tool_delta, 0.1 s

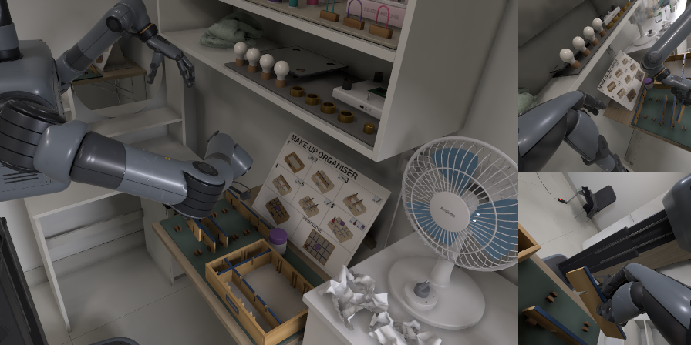R -157 759 952, -27 92 28, -83 -8 -55, 0, tips 17 38 123, 24 54 124, 6 53 125, -13 41 61. L -245 455 1214, 0 100 0, -100 0 0, 96, tips 17 13 122, 29 -106 123, 6 -107 125, -18 -107 121. Base. Camera 1669, 3 54 84, 100 -6 0

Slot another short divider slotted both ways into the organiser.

R520495479504503515501t503524489i499489495m500487492r500501497 L500500500500500500500 B500500500
